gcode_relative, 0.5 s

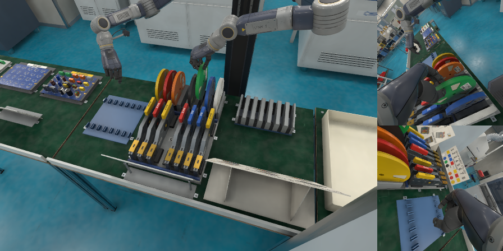R 445 -499 1012, 13 -13 -98, 71 71 0, 16, tips 15 25 124, 15 68 125, 6 43 74, -10 40 66, -21 39 59. L 335 -116 1065, -1 0 -100, -1 100 0, 9, tips 15 -35 124, 23 -59 125, 6 -59 125, -10 -43 56, -22 -42 51. Base. Camera 1101 116 1716, -55 -23 -80, -31 95 -7

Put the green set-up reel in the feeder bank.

T1 G91 G1 X0.0 Y0.0 Z0.0 A0.0 B0.0 C0.0 S15.4
T2 G91 G1 X-0.6 Y-0.3 Z-13.0 A0.0 B0.0 C0.0 S0.0
